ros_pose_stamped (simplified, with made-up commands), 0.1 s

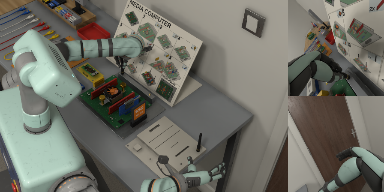R 440 -177 257, 72 60 -34, 67 -74 11, 81, tips 13 -10 103, 18 89 104, 3 90 105. L 498 497 85, 0 0 -100, 14 -99 0, 3, tips 13 -32 106, 19 -48 106, 3 -47 106. Base. Camera -85 -733 1306, 34 61 -72, 88 -48 1
right_pose: {position: {x: 0.4395, y: -0.1766, z: 0.2572}, orientation: {x: -0.752, y: -0.326, z: -0.549, w: 0.162}}
right_gripper: {position: 0.0806}
right_thumb: {thumb_x: 0.0126, thumb_y: -0.0103, thumb_z: 0.1033}
right_index: {index_x: 0.0178, index_y: 0.0890, index_z: 0.1043}
right_middle: {middle_x: 0.0034, middle_y: 0.0896, middle_z: 0.1053}
left_pose: {position: {x: 0.4976, y: 0.4967, z: 0.0852}, orientation: {x: 0.998, y: 0.071, z: 0.002, w: 0.001}}
left_gripper: {position: 0.0031}
left_thumb: {thumb_x: 0.0126, thumb_y: -0.0317, thumb_z: 0.1055}
left_index: {index_x: 0.0185, index_y: -0.0480, index_z: 0.1063}
left_middle: {middle_x: 0.0029, middle_y: -0.0470, middle_z: 0.1063}
base: {forward: 0.0000, left: 0.0000, turn_left: 0.000}

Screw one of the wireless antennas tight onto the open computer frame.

right_pose: {position: {x: 0.4396, y: -0.1767, z: 0.2571}, orientation: {x: -0.752, y: -0.326, z: -0.549, w: 0.162}}
left_pose: {position: {x: 0.4972, y: 0.4965, z: 0.0845}, orientation: {x: 0.998, y: 0.069, z: 0.000, w: 0.001}}
left_gripper: {position: 0.0000}
left_thumb: {thumb_x: 0.0137, thumb_y: -0.0418, thumb_z: 0.1015}
left_index: {index_x: 0.0174, index_y: -0.0382, index_z: 0.1032}
left_middle: {middle_x: 0.0041, middle_y: -0.0420, middle_z: 0.1041}
